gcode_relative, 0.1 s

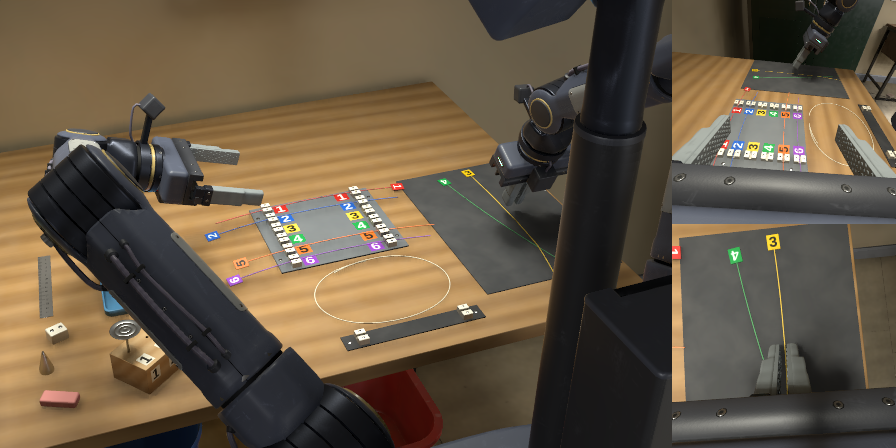R 531 -277 39, 43 -1 -90, -1 -100 0, 6. L 571 141 140, 0 -95 -31, -100 0 1, 110. Base. Camera -548 407 807, 79 -29 -55, -35 -94 -1

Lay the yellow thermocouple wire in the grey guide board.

T1 G91 G1 X0.0 Y0.0 Z0.0 A0.0 B0.0 C0.0 S9.0
